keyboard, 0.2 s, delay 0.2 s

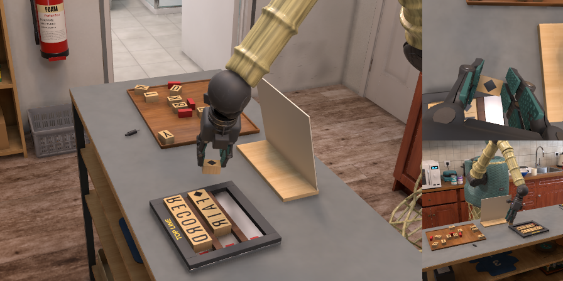R 30 654 1053, -11 90 42, 99 7 9, 41. Base. Camera 752, 2 51 86, 100 -4 0

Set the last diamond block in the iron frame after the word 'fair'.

> d9 f2 s55 q6 j1 x10
